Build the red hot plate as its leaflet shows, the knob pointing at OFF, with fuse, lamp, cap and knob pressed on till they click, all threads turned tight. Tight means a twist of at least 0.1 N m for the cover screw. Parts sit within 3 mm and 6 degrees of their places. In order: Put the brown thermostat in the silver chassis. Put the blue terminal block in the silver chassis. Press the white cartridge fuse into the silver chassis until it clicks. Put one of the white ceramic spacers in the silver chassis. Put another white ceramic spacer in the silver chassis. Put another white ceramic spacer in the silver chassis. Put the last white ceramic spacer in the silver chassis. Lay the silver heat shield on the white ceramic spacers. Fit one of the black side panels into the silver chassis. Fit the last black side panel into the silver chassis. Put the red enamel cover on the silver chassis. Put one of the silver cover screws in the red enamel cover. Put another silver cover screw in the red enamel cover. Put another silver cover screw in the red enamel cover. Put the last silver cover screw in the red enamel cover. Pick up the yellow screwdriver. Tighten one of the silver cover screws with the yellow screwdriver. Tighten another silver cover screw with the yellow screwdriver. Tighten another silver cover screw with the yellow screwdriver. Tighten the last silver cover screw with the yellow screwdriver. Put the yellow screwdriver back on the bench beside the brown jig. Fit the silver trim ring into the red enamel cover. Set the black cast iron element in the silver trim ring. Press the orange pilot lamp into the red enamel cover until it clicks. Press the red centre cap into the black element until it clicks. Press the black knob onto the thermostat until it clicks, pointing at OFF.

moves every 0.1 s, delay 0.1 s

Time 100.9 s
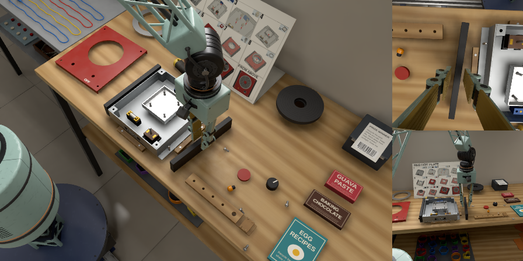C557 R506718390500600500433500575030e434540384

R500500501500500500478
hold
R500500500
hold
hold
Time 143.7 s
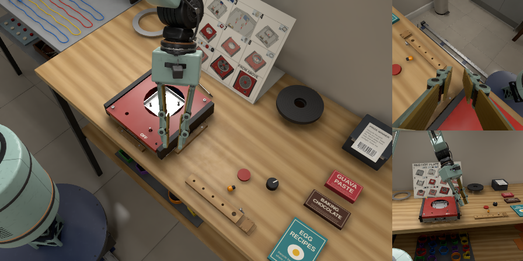C557 R488704379491583444401499514027e428539407

R539501470514513495500
R540500468514514495500
R543500467515515494500
R545501465515516492500
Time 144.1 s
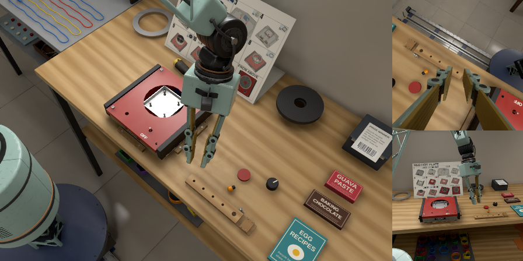C557 R503703367486592462406499533027e434541388

R548501462515517490500
R550504463515517489500
R546511465514516489500
R538521471511513489500
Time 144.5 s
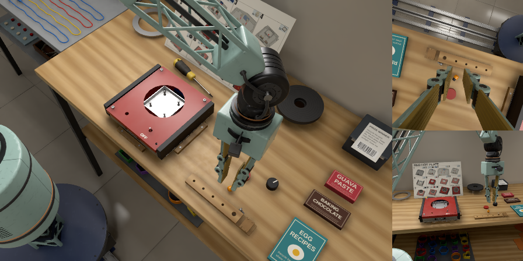C557 R524704351489599487417498556027e441546369

R524532481507508491500
R513537492503505494500
R504532498501502496500
R500523501
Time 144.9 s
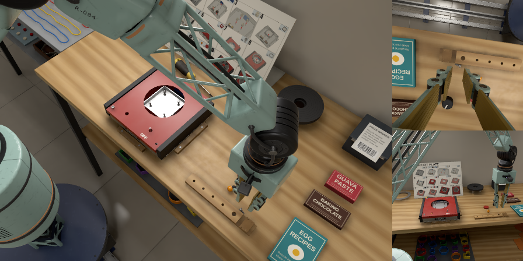C557 R536716341498600500426498567027e449554357

R499511502
hold
hold
hold
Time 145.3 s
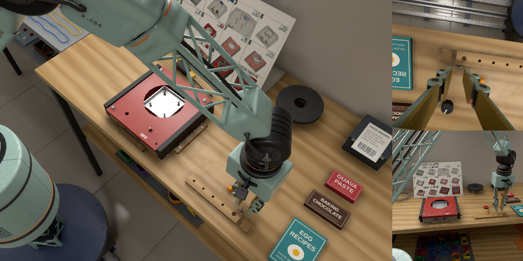C557 R536722341500600500426500567027e451556356

hold
R499509500
R500517500
R501517500
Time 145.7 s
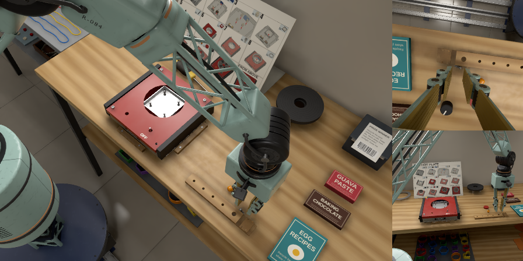C557 R535724341500600500426500567027e452556356

R500511500
R499505500
hold
R500501500
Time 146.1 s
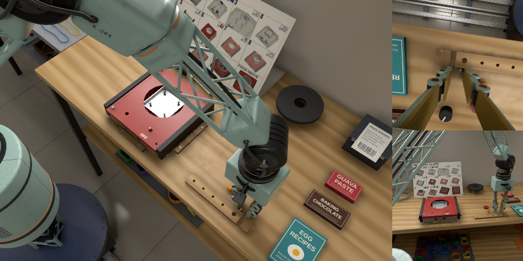C557 R536728341500600500426500567027e455559356

hold
R500501500500500500490
R500501500500500500490
R500501500500500500490
R501500500500500500491
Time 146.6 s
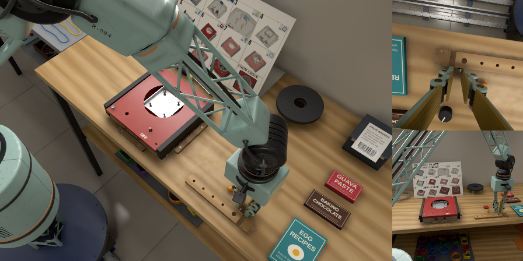C557 R535728341500600500426500567019e454559356

hold
hold
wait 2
R502490502500505500500
R505482504500513500500
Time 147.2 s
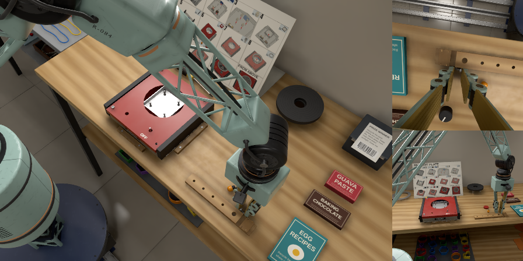C557 R536728341500600500426500567018e455559356

R508485508500524500500
R512497511500532500500
R511507510500528500500
R507511506500519500500
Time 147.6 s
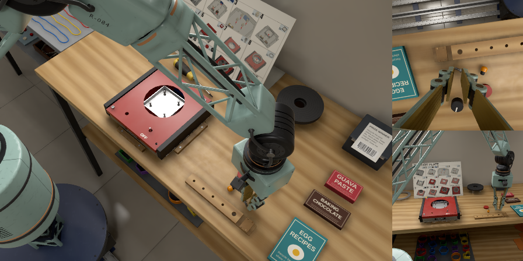C557 R539723345501600500453500588018e454558358

R504512503501510499500
R501510501
R499506500
R500502500
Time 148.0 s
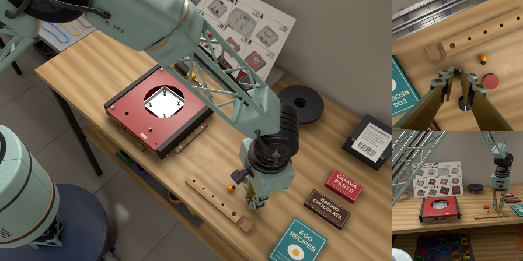C557 R541728346500600500470500595018e457561359

hold
hold
R499500500500500500510
hold
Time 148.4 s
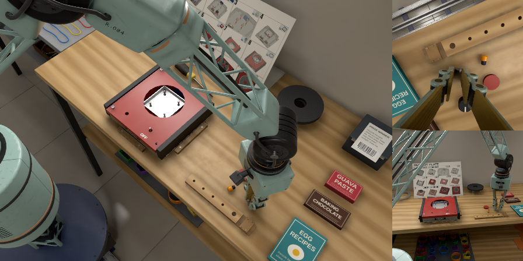C557 R541728346501600500470500595018e457561359

R500500500
hold
hold
hold
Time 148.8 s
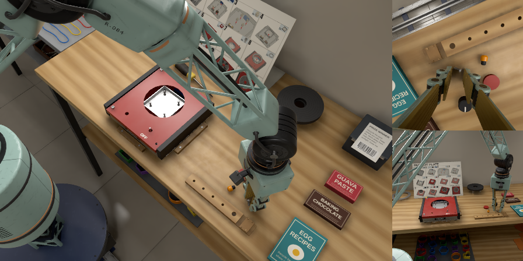C557 R541728346501600500470500595028e457561359

R500499500
R500492500
R500484500
R500486500
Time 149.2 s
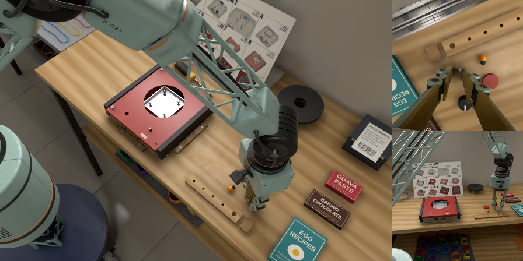C557 R541726346501600500470500595028e456560359

hold
hold
hold
R500491500500505500493
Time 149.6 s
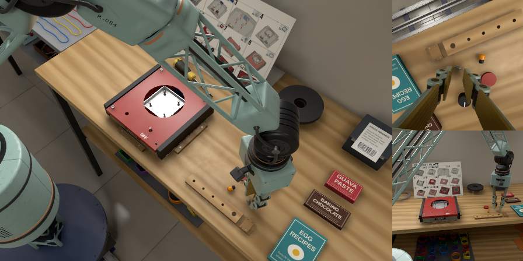C557 R541723346501600500470500595028e455559359

R499483501500513500500
R498486502500524500500
R498497503500534500500
R498501503500538499500
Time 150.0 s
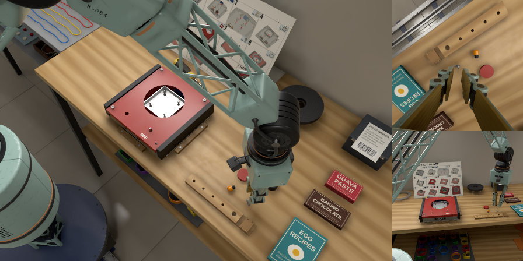C557 R541718347501600500489500599021e452556360

R498499504500538499500
R498500504500538499500
R498501503499538499500
R497499502499537499500
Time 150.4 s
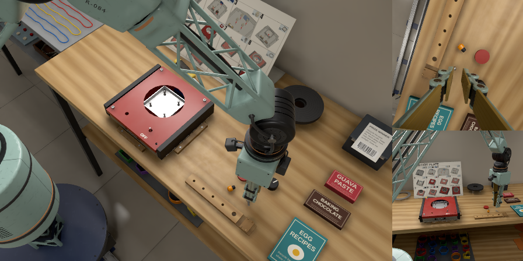C557 R540719348502600499547500588021e451555361

R498500503499537500500
R498501503500536500500
R498501503499536500500
R497500502499536500500
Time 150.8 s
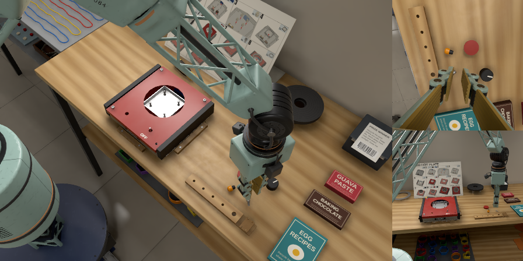C557 R539719349502600497587500549021e451554363

R498505503499528500500
R499510502499516500500
R500509501500507500500
hold
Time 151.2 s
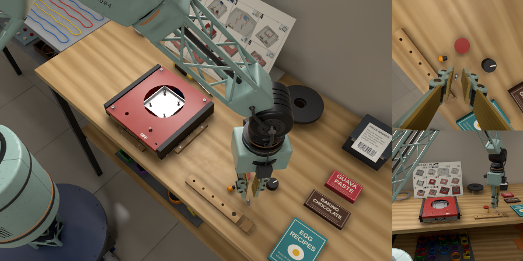C557 R538722351500600495600500509021e452556364

hold
R500500500500500500500
R500500500
hold
R500507500500501500500
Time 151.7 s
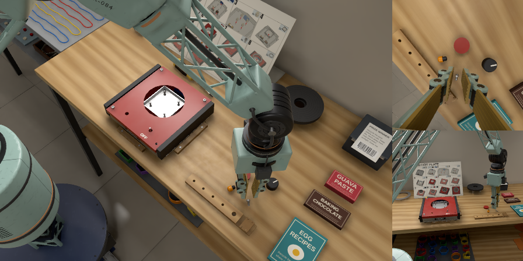C557 R538722350500600495600500508021e453556364

R500515500
R500517500500501500500
R500513500
R500507500
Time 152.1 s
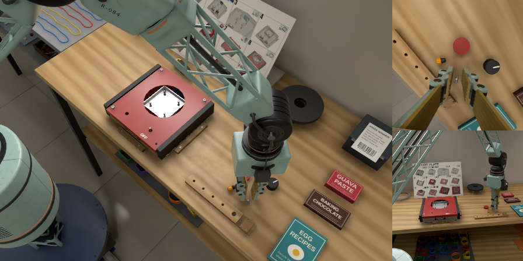C557 R538727350500600495600501507021e455559364

hold
hold
R500501500500500500490
R500501500500500500490
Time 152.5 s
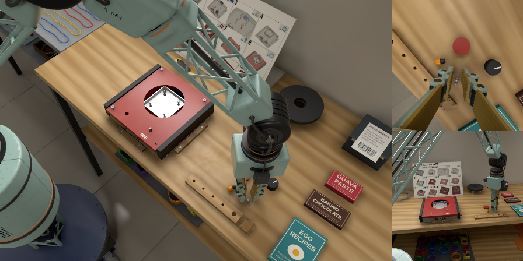C557 R538728350500600495600500506021e456559364

R500502500500500500490
R500501500499500500485
hold
hold
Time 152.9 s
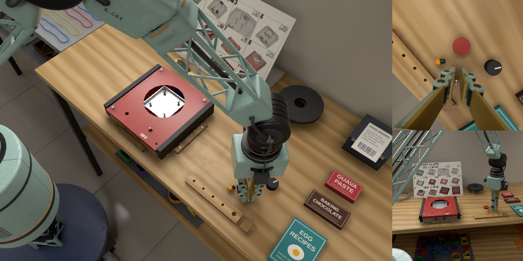C557 R538728350500600495600500506011e456559364

hold
hold
hold
hold
R500489500
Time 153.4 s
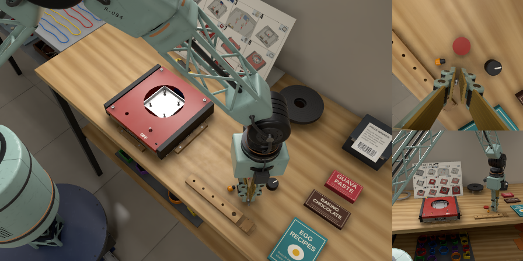C557 R538728350500600494600500506009e456559364

R498475501501499500500
R491461505506497500500
R482458509511494502500
R472467513517491504500
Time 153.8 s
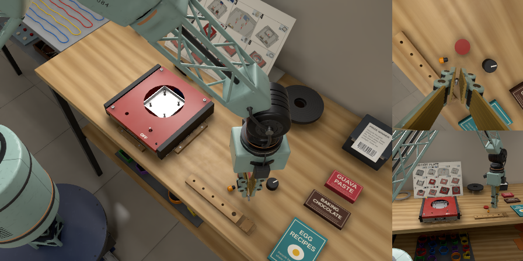C557 R537719351501600497600499508009e450553364

R466481517523488506500
R461491520527486508500
R457493523529485510500
R454494525530484512500
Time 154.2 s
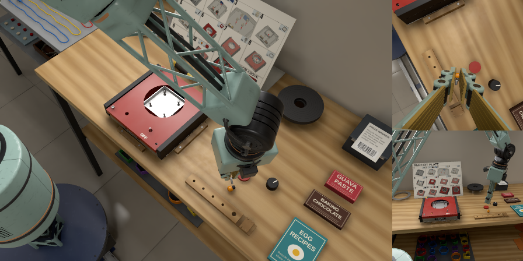C557 R522708359494597524597500525009e442547356

R453494525531483514500
R453493525530483516500
R453493524529483518500
R452493524527483520500
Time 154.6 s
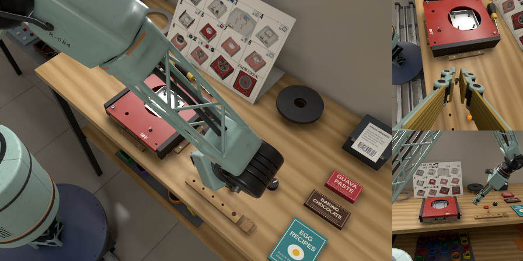C557 R502705370471578555588499548009e448555346

R452494524526483521500
R456499522524484521500
R463508518520486520500
R474516513514489515500
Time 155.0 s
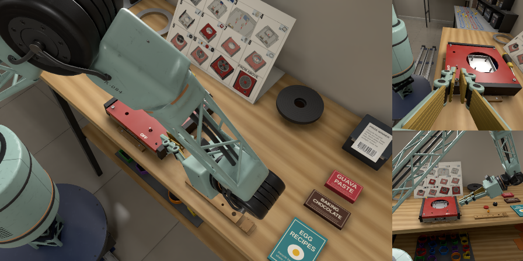C557 R482703380441545567574500567009e463571343

R488520506507494508500
R496516501
R499508500
hold
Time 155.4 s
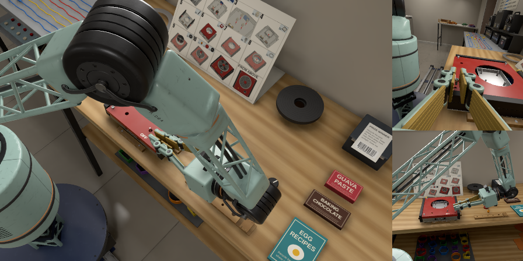C557 R476709384429527565567500574009e475587344

hold
R500501500499500499500
R500502500499500498500
R500503500
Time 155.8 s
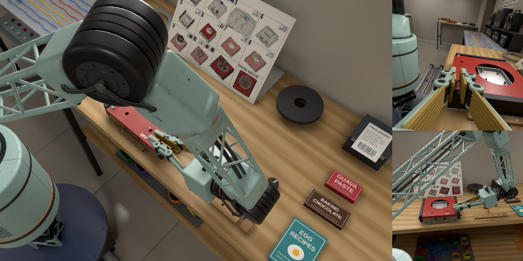C557 R475710384429528565568500574009e474586344

R500504500499500499500
R500506500
R500506500
R500506500
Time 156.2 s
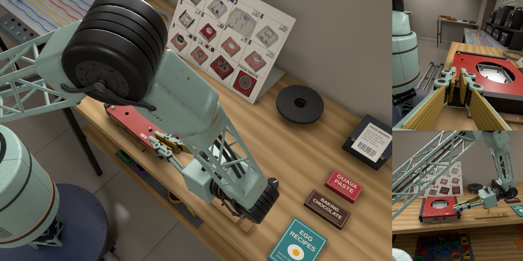C557 R475712384430530564568500574009e474586344

R500505500
hold
hold
hold
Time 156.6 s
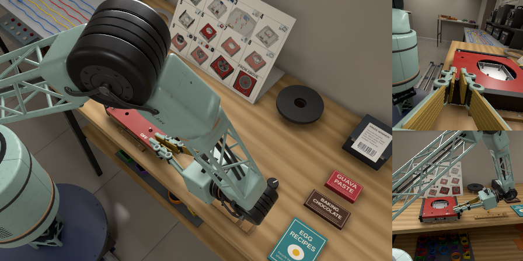C557 R475714384430530564568500574009e475588344

R500499500500500500510
hold
hold
hold
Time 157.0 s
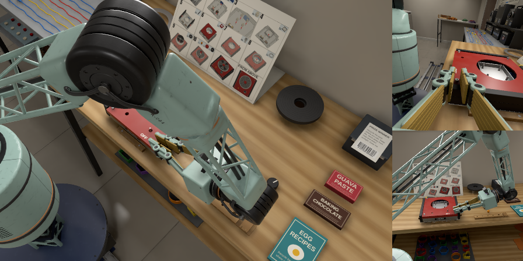C557 R475714384430530564568500574019e475588344

R500496500
R500488500
R500486500
R500492500
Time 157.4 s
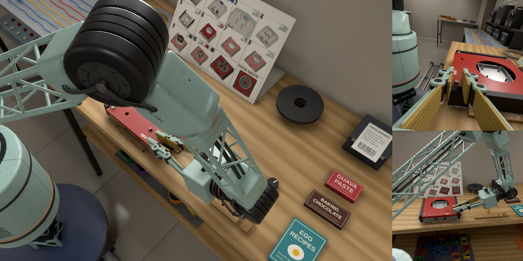C557 R475712384430530564568500574019e474586344

hold
hold
R501490505499500499524
R502481513496501496500
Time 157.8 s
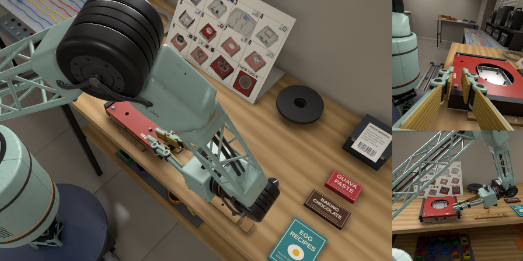C557 R475710384430530564568500574019e473584344

R504485531491501490500
R507495548486502485500
R509500559484502483500
R510500559483503481500
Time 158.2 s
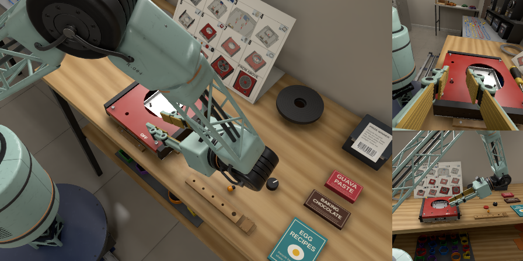C557 R477704397436546561569501573043e464569356

R511500558482504480500
R509499556483504481500
R509500552484504482500
R509500549485504483500
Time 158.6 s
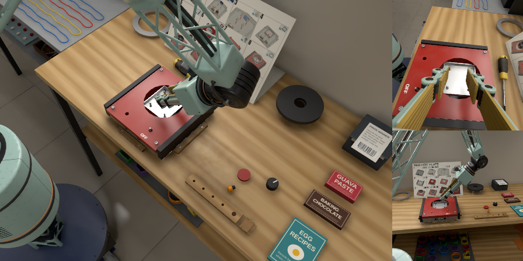C557 R482705422452575546571502571043e447550380

R508499547486503484500
R508499545487503485500
R507500544487503485500
R507500543487503485500
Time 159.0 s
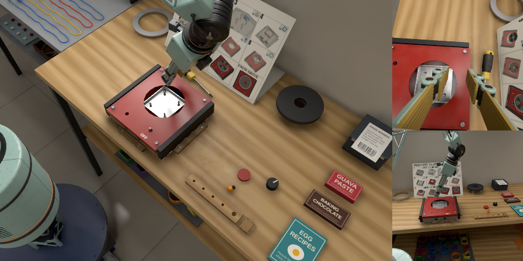C557 R486705443471591529574502568043e432541399

R507501544487503486500
R507501543487502486500
R507509539489502487500
R506521532491502490500
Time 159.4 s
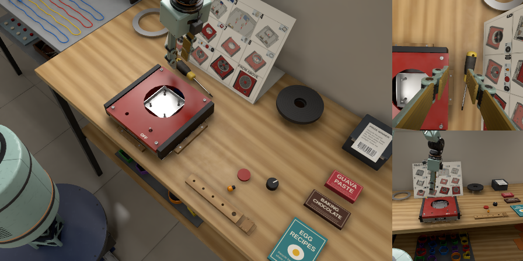C557 R488705459487598512576502565043e422538417

R504528520494501493500
R502526508
R501516500
R501508498
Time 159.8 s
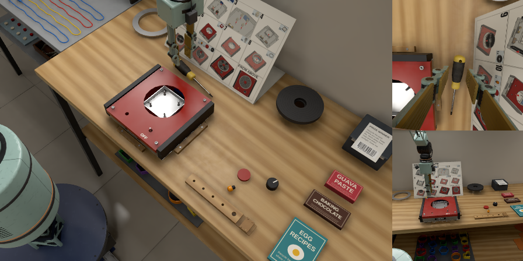C557 R490714471499600499577502564043e424544429

R499502499
hold
hold
R501506499
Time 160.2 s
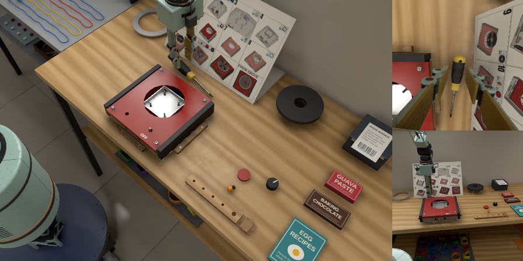C557 R491717471500600500577500564043e424544429

R502514498500501500500
R502519499
R501519500
R501516500
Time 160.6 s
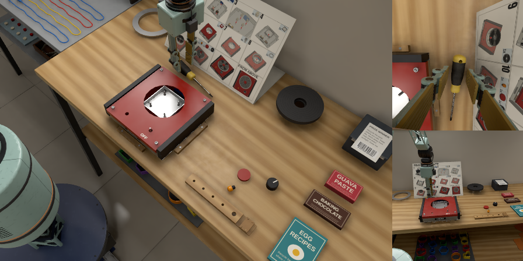C557 R491721471500600500578500563043e427547431

R500513499
R500507500
hold
hold
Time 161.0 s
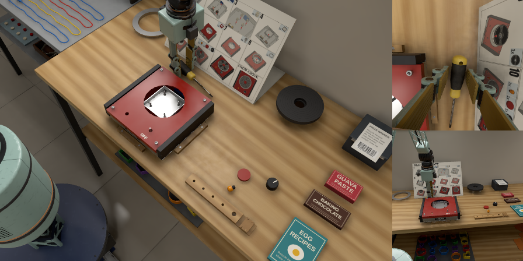C557 R491728470500600500578500563043e430549433

hold
R500500500500500500477
hold
hold
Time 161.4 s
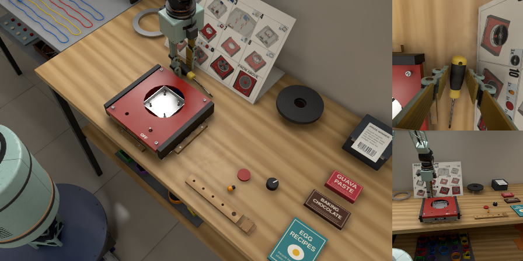C557 R491728471500600500578500563043e430549433

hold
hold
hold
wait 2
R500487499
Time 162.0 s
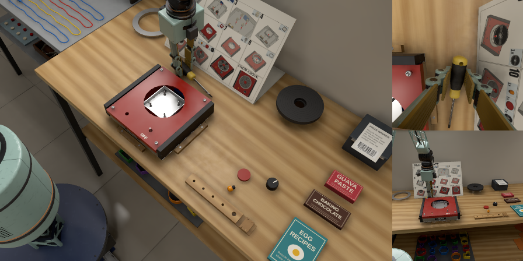C557 R491728471500600500578500563032e430549433

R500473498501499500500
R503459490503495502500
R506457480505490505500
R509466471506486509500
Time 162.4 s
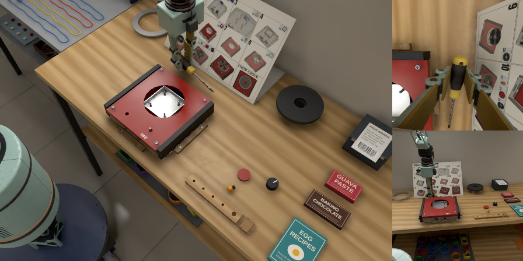C557 R492717469500600502576499566032e425544427

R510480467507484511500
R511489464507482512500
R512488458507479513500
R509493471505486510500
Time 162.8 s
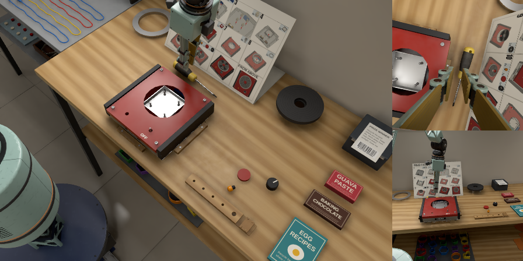C557 R495706455486598511558499582020e428541413

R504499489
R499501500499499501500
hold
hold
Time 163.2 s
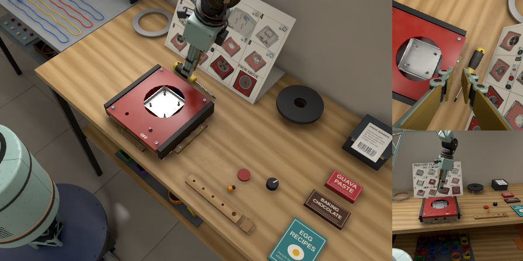C557 R498704447476596513547499588020e434544408

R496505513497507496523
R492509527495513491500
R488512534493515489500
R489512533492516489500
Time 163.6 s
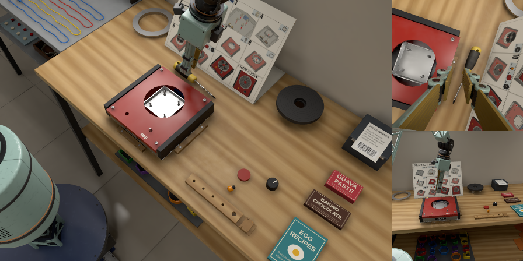C557 R497706451480597512553500585026e431542412

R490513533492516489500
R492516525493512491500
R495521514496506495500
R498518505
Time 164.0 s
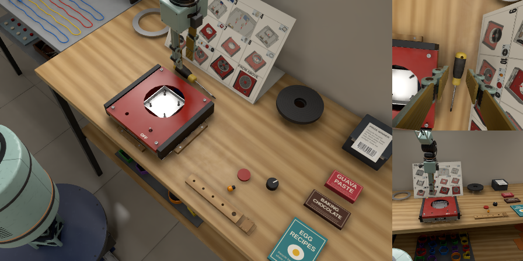C557 R492712466498600501572501569043e424542425

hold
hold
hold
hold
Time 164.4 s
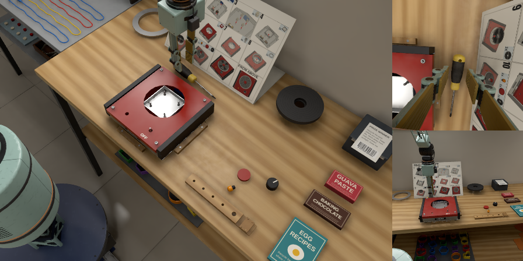C557 R492717467500600500573500568043e425544427

R501509499
R501518498500501499500
R500522499
R499517500
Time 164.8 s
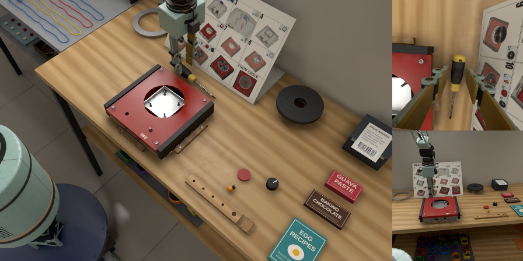C557 R492721467500600500574500568043e427545428

R500514500
R500511500
R500505499
hold
